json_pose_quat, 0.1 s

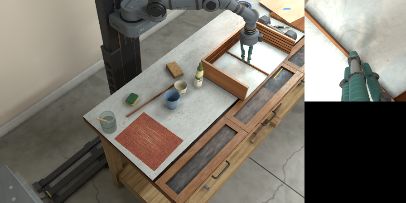R 652 361 44, 14 0 -99, 3 -100 0, 27. Base. Camera 1262 -990 1421, -45 42 -79, 70 71 -3
{"arm": {"position": [0.652, 0.361, 0.044], "rotation": [0.001, -0.997, -0.014, -0.072], "gripper": 0.027}, "base": [0.000, 0.000, 0.000]}

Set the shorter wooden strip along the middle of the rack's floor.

{"arm": {"position": [0.647, 0.358, 0.081], "gripper": 0.065}}
